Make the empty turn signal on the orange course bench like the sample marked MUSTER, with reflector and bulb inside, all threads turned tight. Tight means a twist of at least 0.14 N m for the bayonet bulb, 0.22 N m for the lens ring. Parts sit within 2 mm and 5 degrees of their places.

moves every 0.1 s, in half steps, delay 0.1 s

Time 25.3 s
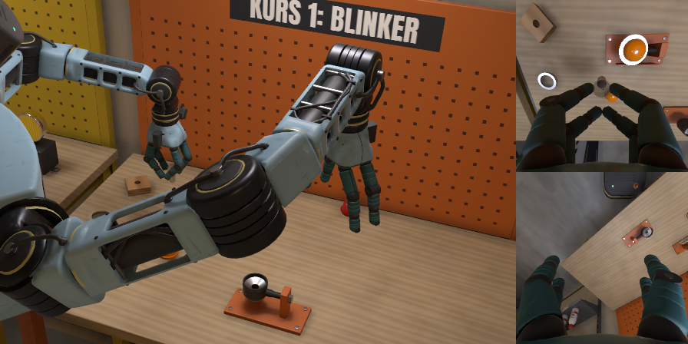C533 R537661475500600500449500586112t519434631i519566631m481566631r481434631e498619411 L456724588499600501593501463020t519517631i519481631m481493628r481508628e381654587

L580498381e597504481
L580500381e601502474
L580500381
L580500381
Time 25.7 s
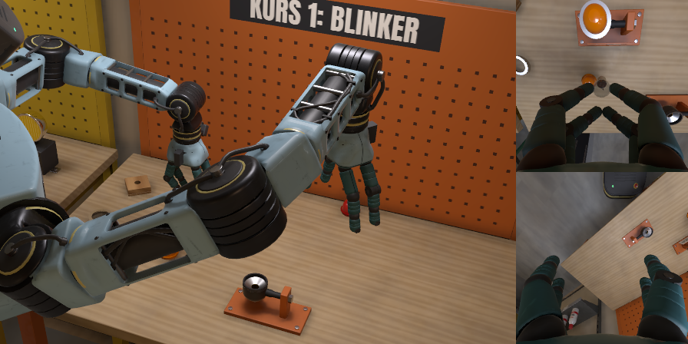C533 R537661475500600500449500586112t519434631i519566631m481566631r481434631e498619411 L469724569499600501593501463020t519517631i519481631m481493628r481508628e396655584

L582498382
L580498381
L580500381
L580500381
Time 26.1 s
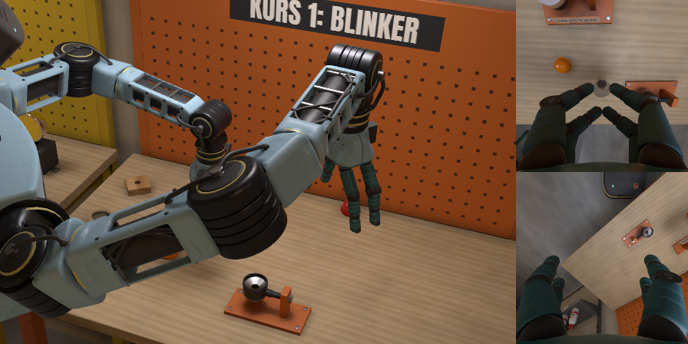C533 R537661475500600500449500586112t519434631i519566631m481566631r481434631e498619411 L483724550499600501593501463020t519517631i519481631m481493628r481508628e413656577

L580502381
L579508385
L570534396
L558558416
